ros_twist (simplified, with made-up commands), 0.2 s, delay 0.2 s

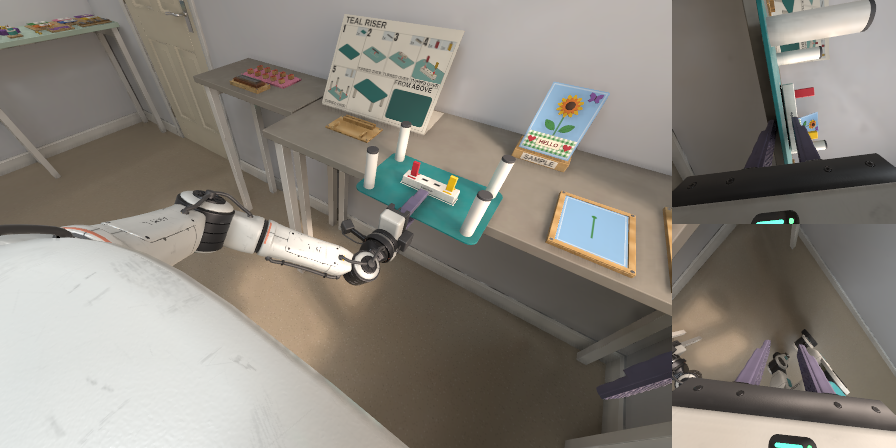R 333 -161 144, 0 0 -100, -76 -65 0, 50. L 672 182 -1, 100 -4 0, 0 0 100, 30. Base. Camera 134 47 460, 55 41 -73, 59 -81 0

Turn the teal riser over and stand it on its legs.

right_twist: {linear: {x: 0.000, y: 0.000, z: 0.000}, angular: {x: 0.00, y: 0.00, z: 0.00}}
right_gripper: {position: 0.050}
left_twist: {linear: {x: 0.000, y: 0.000, z: 0.000}, angular: {x: 0.00, y: 0.00, z: 0.00}}
left_gripper: {position: 0.005}
cmd_vel: {linear: {x: 0.000, y: 0.000}, angular: {z: 0.00}}
